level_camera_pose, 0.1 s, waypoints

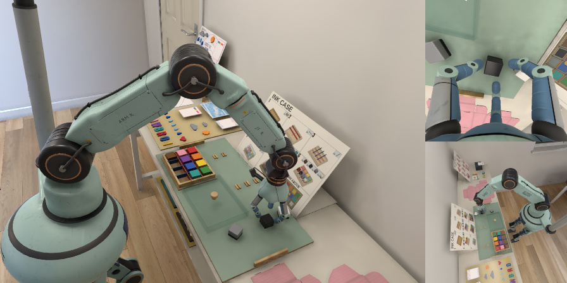R 214 781 684, 0 100 1, 98 0 18, 51, tips 0 -33 146, 29 16 146, -29 17 147. Base. Camera 836, 2 59 81, 100 -4 0
R554695421500600501598500518051t500500500i500500500m500500500 B500500500

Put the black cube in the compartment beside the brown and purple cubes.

R553695421501600501598499518051t500501500
